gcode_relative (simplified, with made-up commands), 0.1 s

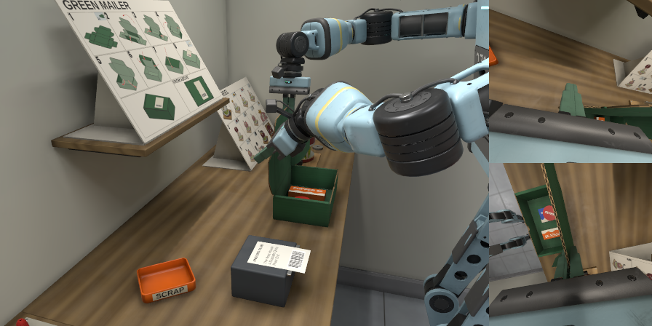R 548 -90 989, 0 14 -99, 100 1 0, 2. L 569 132 948, 73 -18 -66, -7 -98 18, 0. Base. Camera 325 967 1286, 30 -88 -38, -95 -32 -2

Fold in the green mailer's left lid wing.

T1 G91 G1 X0.0 Y0.0 Z0.0 A0.0 B0.0 C0.0 S0.0
T2 G91 G1 X-6.1 Y-0.9 Z-1.5 A0.0 B0.0 C0.0 S0.5
